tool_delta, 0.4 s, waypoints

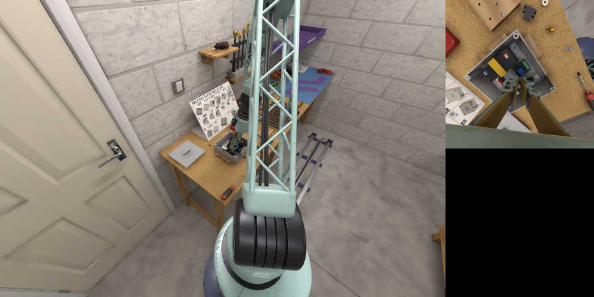R 72 759 734, -21 98 -2, 11 0 -99, 7. Base. Head -51 47. Camera 1653, 0 73 68, 100 0 0

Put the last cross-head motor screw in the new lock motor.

R502499507500500500493 B500500500
